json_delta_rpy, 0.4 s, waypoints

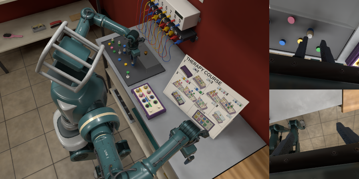R 321 -452 1048, 0 0 -100, 0 -100 0, 110. L 443 247 885, 0 -1 -100, 2 -100 1, 33. Base. Camera 20 -622 1937, 25 50 -83, 89 -45 0

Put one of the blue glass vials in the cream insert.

{"right": {"position": {"x": 0.7, "y": 0.6, "z": 0.0}}, "left": {"position": {"x": 4.5, "y": 13.4, "z": -4.0}, "rotation": {"roll": 0.2, "pitch": -0.1, "yaw": 0.1}}, "base": {"forward": 0.0, "left": 0.1, "turn_left": 0.0}}
